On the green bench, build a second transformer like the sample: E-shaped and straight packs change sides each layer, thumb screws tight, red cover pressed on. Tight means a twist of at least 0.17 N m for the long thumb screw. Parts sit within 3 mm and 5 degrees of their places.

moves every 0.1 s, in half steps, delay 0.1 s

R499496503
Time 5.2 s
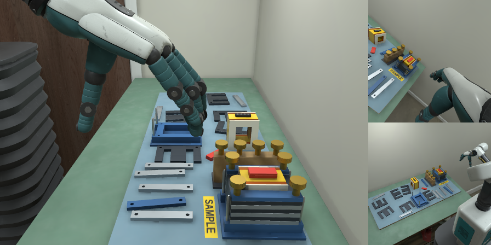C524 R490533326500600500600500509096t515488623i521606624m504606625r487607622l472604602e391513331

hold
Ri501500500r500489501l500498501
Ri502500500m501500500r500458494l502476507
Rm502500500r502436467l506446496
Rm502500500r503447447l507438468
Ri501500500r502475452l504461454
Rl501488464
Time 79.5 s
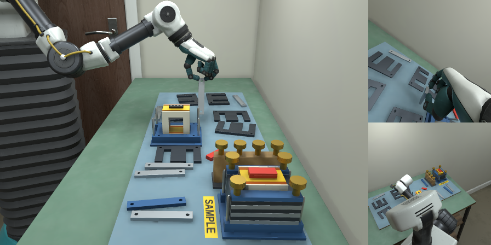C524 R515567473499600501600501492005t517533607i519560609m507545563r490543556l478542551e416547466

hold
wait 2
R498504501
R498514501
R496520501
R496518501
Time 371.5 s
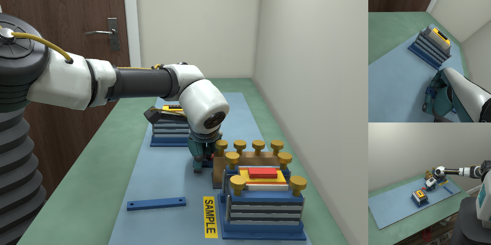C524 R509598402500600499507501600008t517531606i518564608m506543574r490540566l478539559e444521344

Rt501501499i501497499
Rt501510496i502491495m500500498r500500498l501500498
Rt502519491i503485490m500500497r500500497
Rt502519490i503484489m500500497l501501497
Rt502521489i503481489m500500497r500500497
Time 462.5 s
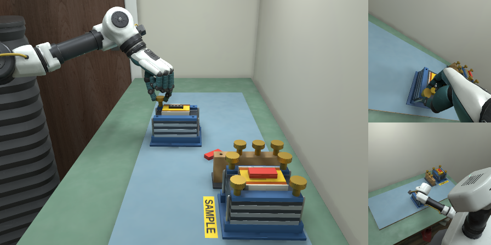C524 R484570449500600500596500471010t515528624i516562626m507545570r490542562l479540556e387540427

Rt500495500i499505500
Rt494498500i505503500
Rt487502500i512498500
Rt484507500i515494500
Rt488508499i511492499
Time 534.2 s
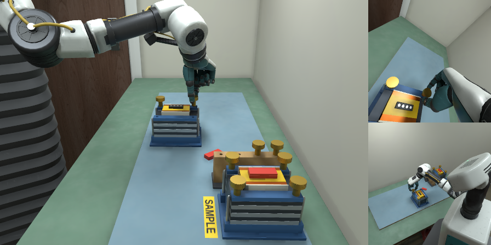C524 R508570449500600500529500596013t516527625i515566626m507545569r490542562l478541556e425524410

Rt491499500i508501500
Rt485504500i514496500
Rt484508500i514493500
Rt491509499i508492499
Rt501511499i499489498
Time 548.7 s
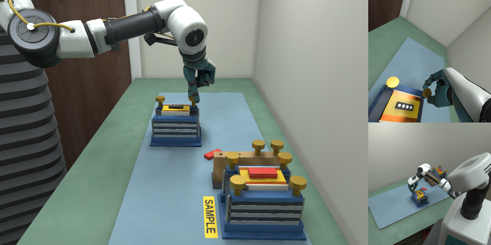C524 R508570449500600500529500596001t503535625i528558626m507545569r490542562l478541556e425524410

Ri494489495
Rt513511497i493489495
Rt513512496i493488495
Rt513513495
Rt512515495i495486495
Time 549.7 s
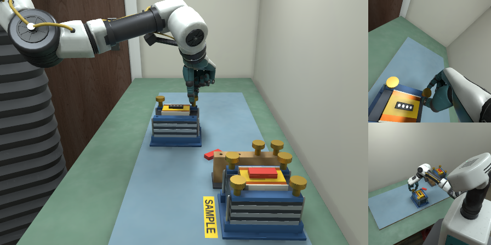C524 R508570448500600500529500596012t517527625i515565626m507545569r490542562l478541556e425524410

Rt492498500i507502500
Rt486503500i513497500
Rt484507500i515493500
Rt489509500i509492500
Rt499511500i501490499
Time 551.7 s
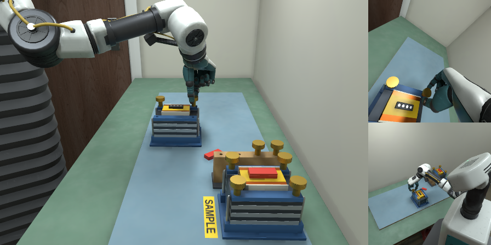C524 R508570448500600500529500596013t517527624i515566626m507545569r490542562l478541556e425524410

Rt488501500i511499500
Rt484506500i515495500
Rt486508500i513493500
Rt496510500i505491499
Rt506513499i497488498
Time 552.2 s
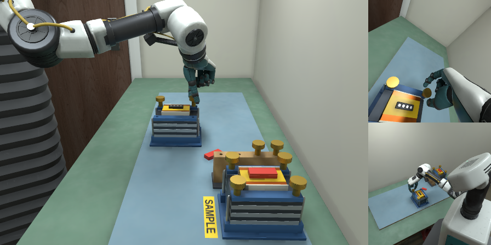C524 R508570448500600500529500596008t499530625i531563626m507545569r490542562l478541556e425524410

Rt512515498i492485496
Rt513509499
Ri493490496
Rt513508498
Rt513510497i494489495
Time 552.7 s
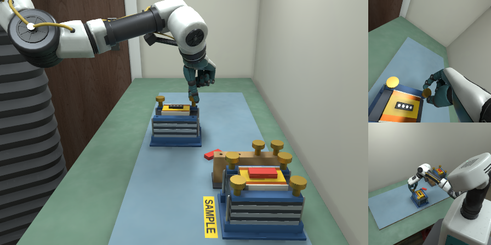C524 R508570449500600500529500596002t504534625i527559626m507545569r490542562l478541556e425524410

Rt513511496i494489495
Rt513513495i494488494
Rt513514495i494487495
Ri495486495
Rt510516495
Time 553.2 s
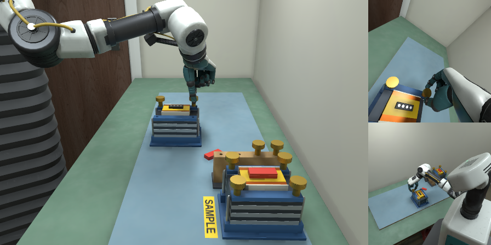C524 R508570449500600500529500596009t512530625i520562626m507545569r490542562l478541556e425524410

Rt504500500i496501500
Rt502497500i498504500
Rt502496500i499505500
Rt498497499i502504499
Rt491499500i508501500
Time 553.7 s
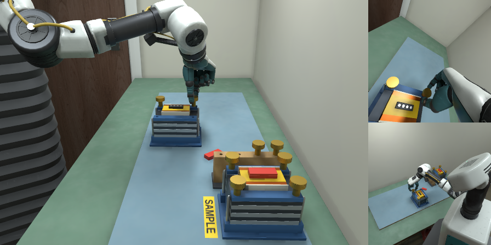C524 R508570449500600500529500596015t517526625i515567626m507545569r490542562l478541556e425524410

Rt485504500i514496500
Rt485507500i515493500
Rt491509499i508492499
Rt501511499i499489498
Rt510514498i493486496
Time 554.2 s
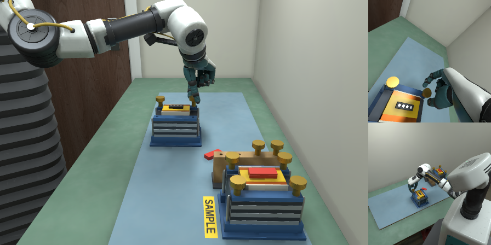C524 R508570448500600500529500596003t500534624i530559625m507545569r490542562l478541556e425524410

Rt512514498i492485496
Rt513508499i494490497
Ri494490496
Rt513509498i494490495
Rt513511497i494489495
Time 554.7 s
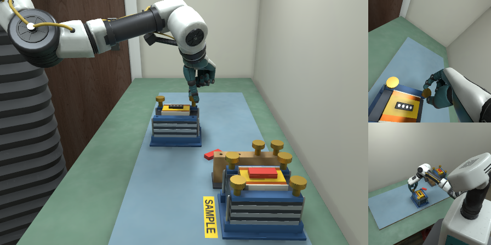C524 R508570449500600500529500596003t504534625i527559626m507545569r490542562l478541556e425524410

Rt513512496i493488495
Rt513513495
Rt513514495i495487495
Rt511516495i497486495
hold
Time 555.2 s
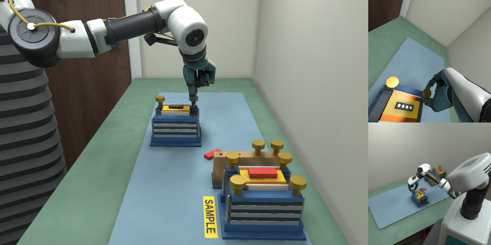C524 R508570449500600500529500596009t513529625i518563626m507545569r490542562l478541556e425524410

Rt503498500i498503500
Rt502496499i499505500
Rt500495500i500505500
Rt494498500i505502500
Rt487502500i512498500
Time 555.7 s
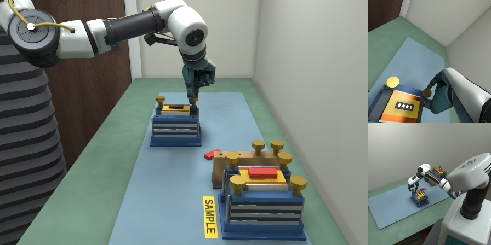C524 R508570448500600500529500596016t516525624i515568625m507545569r490542562l478541556e425524410

Rt484507500i515494500
Rt488508500i511492500
Rt497510500i503491499
Rt507513499i495487497
Rt512515497i492485495
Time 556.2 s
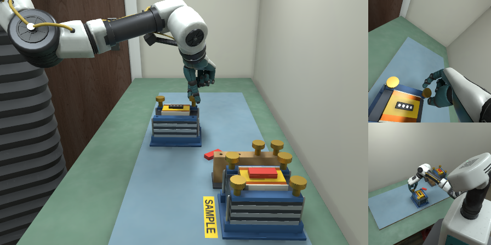C524 R508570448500600500529500596002t500534625i530559625m507545569r490542562l478541556e425524410

Rt513509499i494489497
Ri494490496
Rt513509498
Rt513510497i494489495
Rt513511496i493489495
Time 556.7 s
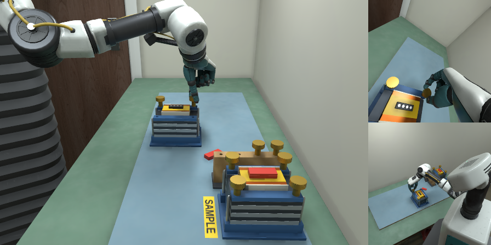C524 R508570449500600500529500596003t505533625i526559626m507545569r490542562l478541556e425524410

Rt513512495
Rt513514495i494487495
Ri496486495
Rt510517495
Rt504500500i498502500
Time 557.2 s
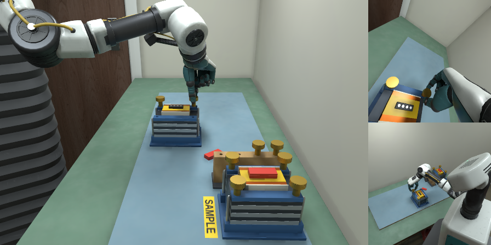C524 R508570449500600500529500596010t514529625i516563626m507545569r490542562l478541556e425524410

Rt502497500i499504500
Rt501495500i499505500
Rt497497499i503503499
Rt490500500i510500500
R498498501t485505500i515496500
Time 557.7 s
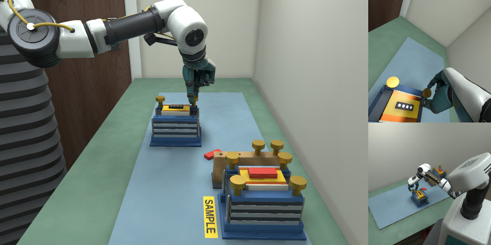C524 R508570448500600500529500596016t515525625i516568625m507545569r490542562l478541556e425524410

Rt485508500i514493500
Rt493509499i506491499
Rt503512499i498488498
Rt511514498i492485496
Rt514509499
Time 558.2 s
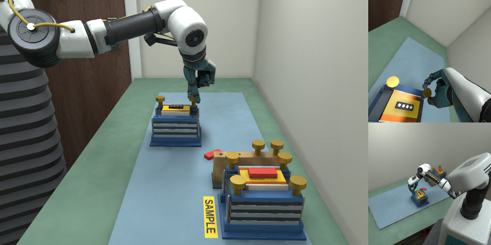C524 R508570448500600500529500596000t502536624i529558625m507545569r490542562l478541556e425524410

hold
Ri494490496
Rt512510497i493489495
Rt513511497i493489495
Rt513512496i493488495
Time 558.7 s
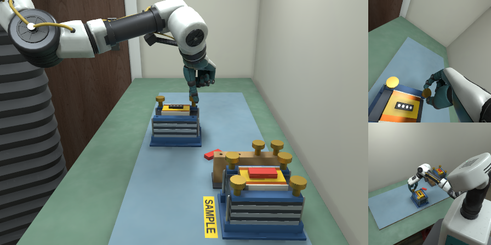C524 R508570449500600500529500596004t505533625i525560626m507545569r490542562l478541556e425524410

Rt513514495
Rt512515495i495486495
Rt511516495
Rt505500500i497501500
Rt503498500i499503500
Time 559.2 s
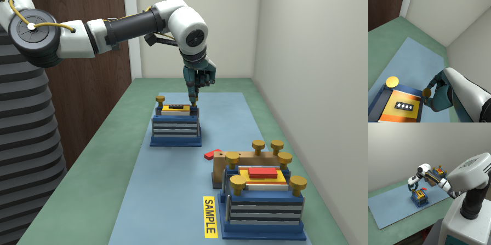C524 R508570449500600500529500596009t515529625i515563626m507545569r490542562l478541556e425524410

Rt501495500i499505500
Rt499496499i501503499
Rt493498499i507501499
Rt486503500i513497500
Rt484507500i515494500
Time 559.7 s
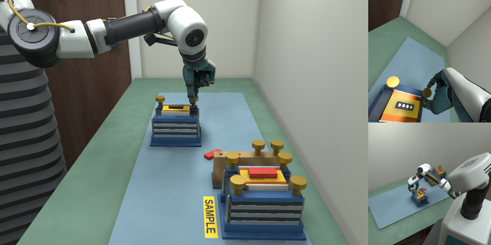C524 R508570448500600500529500596016t513525624i519568625m507545569r490542562l478541556e425524410

Rt490509500i510492500
Rt499511500i501490499
Rt508514499i494486497
Rt512515498i492485495
Rt513509499i494489496
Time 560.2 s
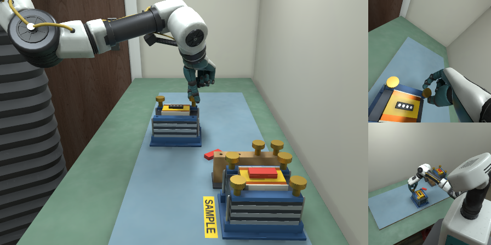C524 R508570448500600500529500596000t502536625i529558625m507545569r490542562l478541556e425524410

Ri494490496
Rt513509498i493489496
Rt513510497i492489495
Rt514511496
Rt514513495i494488494
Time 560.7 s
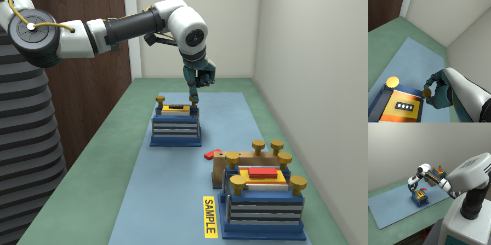C524 R508570449500600500529500596005t506532625i524561626m507545569r490542562l478541556e425524410

Ri495486495
Rt512516495
Ri498485495
Rt503499500i498502500
Rt501495499i498504499
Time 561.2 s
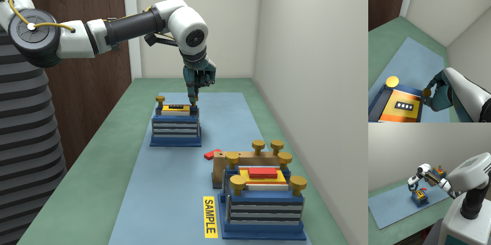C524 R508570448500600500529500596009t517530625i516564626m507545569r490542562l478541556e425524410

Rt500495499i499505499
Rt495497500i504503500
Rt488501500i511499500
Rt484506500i515494500
Rt486508500i513492500
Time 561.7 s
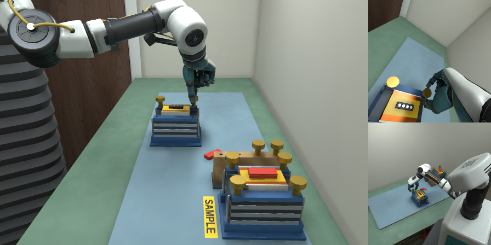C524 R508570448500600500529500596015t509526625i522567625m507545569r490542562l478541556e425524410

Rt495509500i504491500
Rt505512499i496488498
Rt512515498i492485496
Rt513509499i493489496
hold
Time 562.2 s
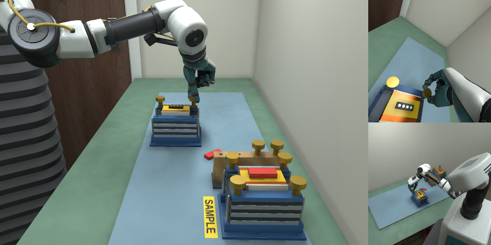C524 R508570449500600500529500596000t503537624i529557626m507545569r490542562l478541556e425524410

Rt512507498i494490495
Ri494489495
Rt512510496i494488494
Rt512511496i494488495
Rt512512495i494487494
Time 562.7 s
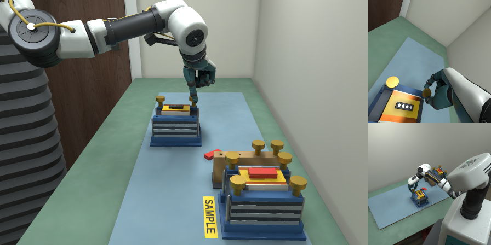C524 R508570449500600500529500596005t508533625i524561626m507545569r490542562l478541556e425524410

R496496501t511514495i495486495
Ri497485495
Rt503499500i497501500
Rt501496500i498503500
Rt501495500i499505500
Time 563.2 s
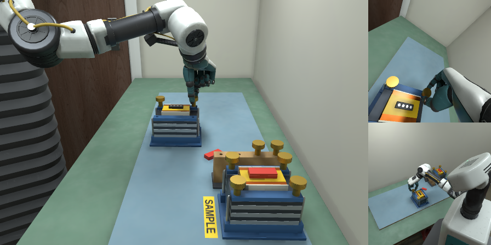C524 R508570448500600500529500596010t516529625i515565626m507545569r490542562l478541556e425524410

Rt498496500i502503500
Rt491499500i508501500
Rt485504500i513496500
Rt484507500i514493500
Rt491509499i508492499
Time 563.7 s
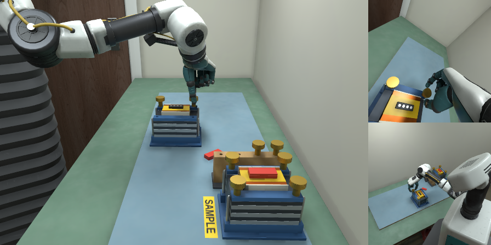C524 R508570449500600500529500596013t505527625i525566626m507545569r490542562l478541556e425524410

Rt502511499i500490498
Rt510515498i493486496
Rt512514498i492485496
Rt513509499i494489497
hold
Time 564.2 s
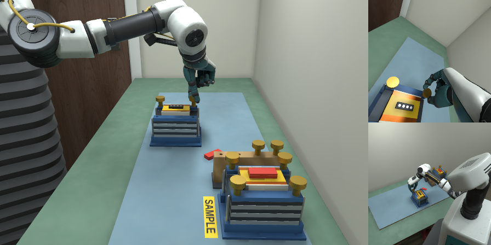C524 R508570449500600500529500596001t502535624i528558626m507545569r490542562l478541556e425524410

Rt513509498i494489495
Rt513511497i493489495
Rt513512496i493488494
Rt513514495i494487494
Rt512515495i496486495
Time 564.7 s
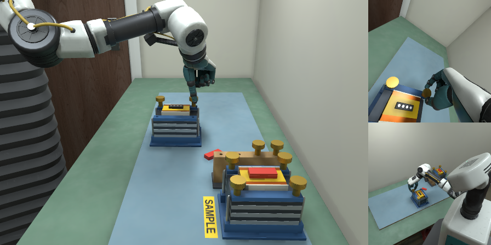C524 R508570449500600500529500596007t509531625i522562626m507545569r490542562l478541556e425524410

Ri497486495
hold
Rt503498500i498502500
Rt502495499i499505500
Rt500495499i500505500
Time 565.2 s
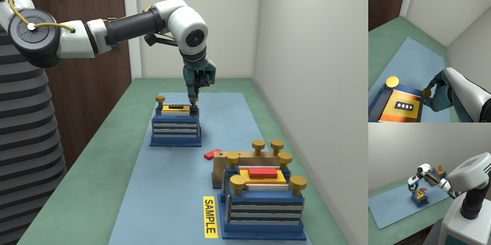C524 R508570448500600500529500596011t516528625i515564626m507545569r490542562l478541556e425524410

Rt494497500i505503500
Rt487502500i512499500
Rt484506500i515494500
Rt488509500i511492500
Rt497510500i503490499
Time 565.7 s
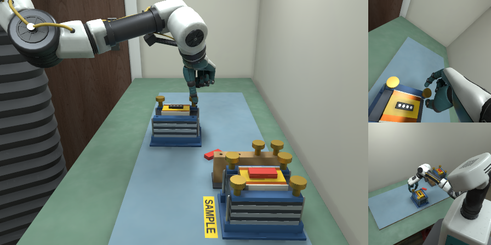C524 R508570449500600500529500596011t503528625i529565626m507545569r490542562l478541556e425524410

Rt507513499i495487497
Rt512515498i492485495
Rt513508499i494489496
Ri494490496
Rt513508498i494490496
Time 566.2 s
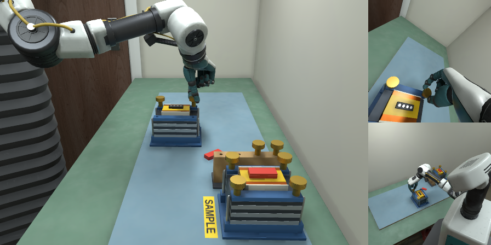C524 R508570449500600500529500596001t503535625i528558625m507545569r490542562l478541556e425524410

Rt513510497i493489495
Rt513511496i493489495
Rt513513495
Rt512514495i494487495
Rt511516495
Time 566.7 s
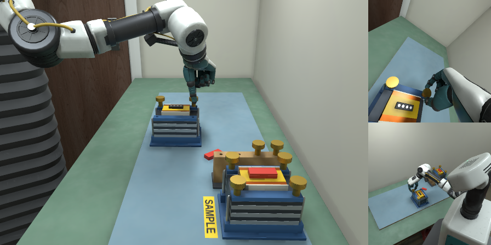C524 R508570449500600500529500596008t511530625i520562626m507545569r490542562l478541556e425524410

hold
Rt503499500i498502500
Rt502496499i499505500
Rt501495500i499505500
Rt497497500i503503500
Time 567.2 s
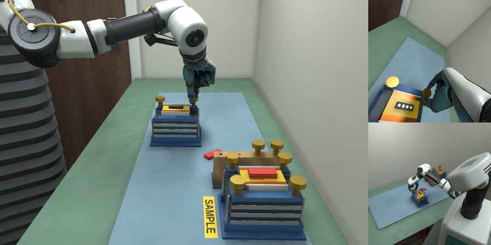C524 R508570449500600500529500596014t517526624i515567626m507545569r490542562l478541556e425524410

Rt489500500i509500500
Rt484505500i514496500
Rt485508500i513493500
Rt494509499i507492499
Rt504512499i498488498
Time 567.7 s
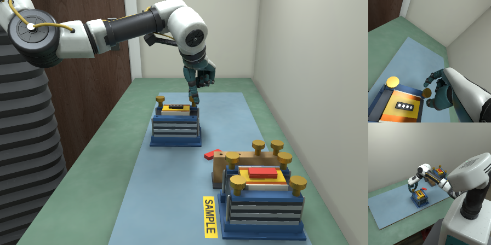C524 R508570448500600500529500596009t500530625i530563626m507545569r490542562l478541556e425524410

Rt511515498i493485496
Rt513509499i493488496
hold
Rt513509499i494490496
Rt512510497i493490495
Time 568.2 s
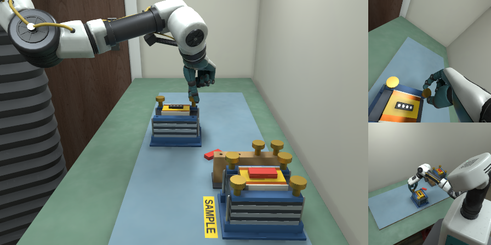C524 R508570449500600500529500596002t504534625i528558625m507545569r490542562l478541556e425524410

Rt513511497i493489495
Rt513512496i493488495
Rt513514495
Ri495486495
Rt510516495
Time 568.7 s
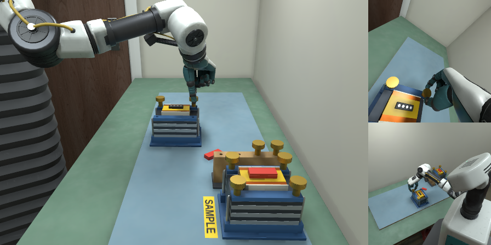C524 R508570449500600500529500596008t511530625i520562626m507545569r490542562l478541556e425524410

Rt505500500i496501500
Rt503498500i499504500
Rt502496499i499505500
Rt499496499i501504499
Rt492498500i506502500
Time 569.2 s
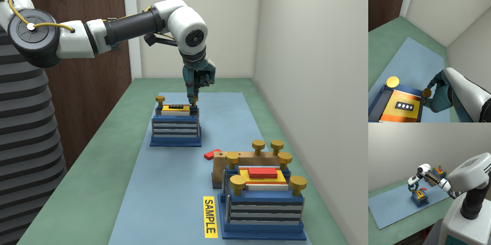C524 R508570448500600500529500596014t517527625i515567626m507545569r490542562l478541556e425524410

Rt486503500i513497500
Rt484507500i515493500
Rt490509500i510492500
Rt499511500i501490499
Rt508514499i494487497
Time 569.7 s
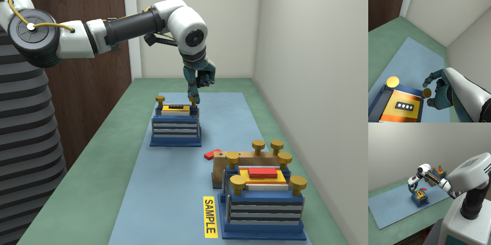C524 R508570449500600500529500596006t500532625i531561626m507545569r490542562l478541556e425524410

Rt512515498i492485495
Rt513509499i494489496
Rt513508498i494490496
Rt513508498i493490496
Rt513510497i493489495
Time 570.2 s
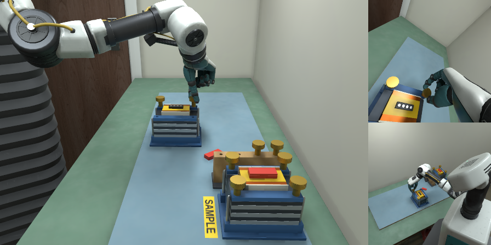C524 R508570449500600500529500596002t504534625i527559626m507545569r490542562l478541556e425524410

Rt513512496i494488495
Rt513514495i495488494
Ri495487495
Rt511516495i496486495
hold
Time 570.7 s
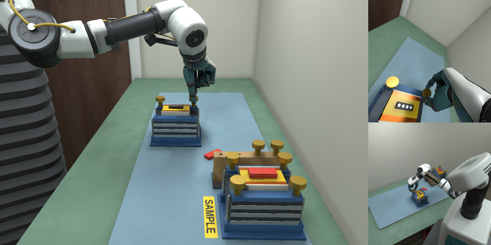C524 R508570449500600500529500596009t513530625i518563626m507545569r490542562l478541556e425524410

Rt503499499i497502500
R496496501t502495499i498505500
hold
Rt496497500i504503500
Rt488501500i511499500
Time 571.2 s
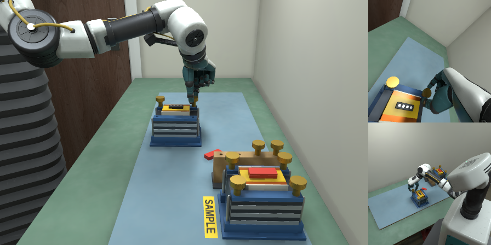C524 R508570449500600500529500596015t517525624i515568626m507545569r490542562l478541556e425524410

Rt484506500i515495500
Rt486508500i513493500
Rt495510500i505491499
Rt505512499i496488497
Rt512515498i492485495
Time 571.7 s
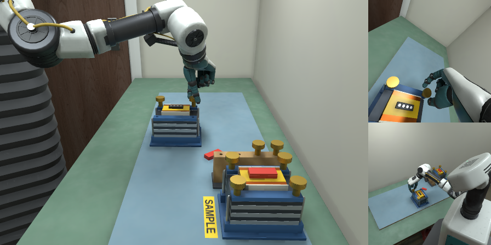C524 R508570449500600500529500596003t500534624i531560625m507545569r490542562l478541556e425524410

Rt513509499i493489496
hold
Rt512508499
Rt512510498i494489496
Rt512510497
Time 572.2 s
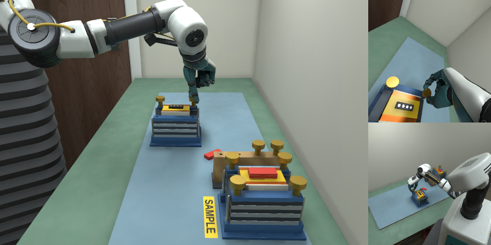C524 R508570449500600500529500596003t504534625i527559625m507545569r490542562l478541556e425524410

Rt512511496i494489495
Rt512512496i495488495
Rt512513496
Ri497487495
Rt502499500i498502500
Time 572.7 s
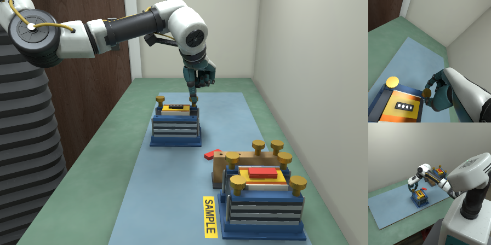C524 R508570449500600500529500596008t510530625i521562626m507545569r490542562l478541556e425524410

Rt500497500i499504500
Rt499495500i500505500
Rt498497500i503503500
Rt494500500i507500500
Rt490504500i509496500
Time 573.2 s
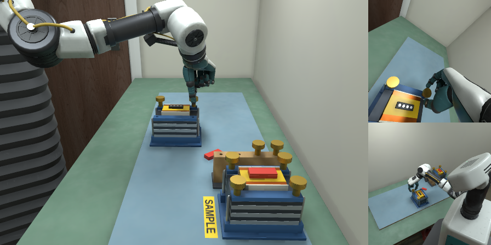C524 R508570448500600500529500596015t509526625i522567626m507545569r490542562l478541556e425524410

Rt490507500i509494500
Rt495508499i505493499
Rt503511499i498490498
Rt510514498i493486496
Rt512514498i492486495
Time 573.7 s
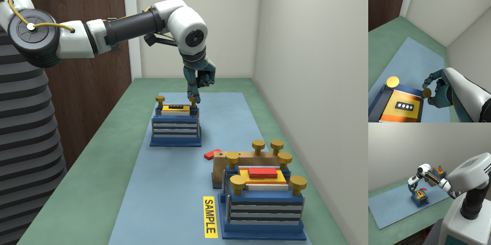C524 R508570448500600500529500596001t501536624i530558625m507545569r490542562l478541556e425524410

Rt513508499i494490496
hold
hold
Ri495490496
hold
